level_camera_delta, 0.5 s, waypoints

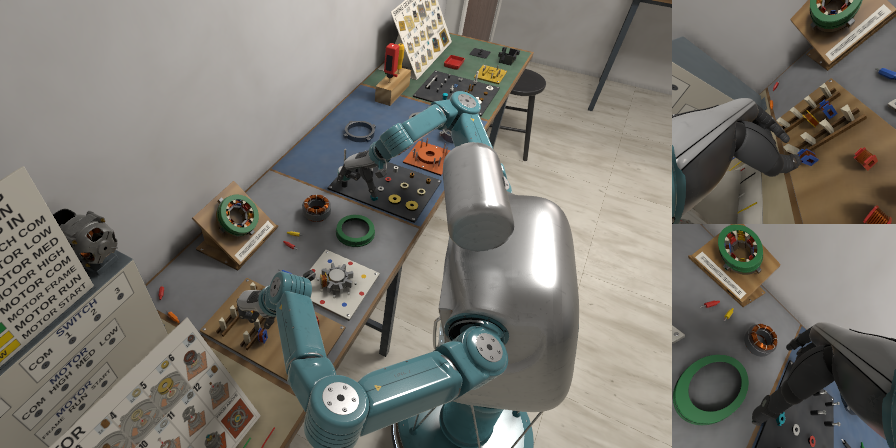R 59 938 1071, 0 100 0, -87 0 50, 72, tips 16 -12 123, 15 106 124, 6 43 74. L -182 980 638, 0 100 0, 92 0 -39, 14, tips 15 -27 124, 15 -67 126, 6 -44 74. Base. Camera 1062, 0 71 70, 100 0 0

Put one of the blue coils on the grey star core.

R500500500t500501500i500501500m500500500 L502519501500497499499t500500500i499500500m500500500 B500500500
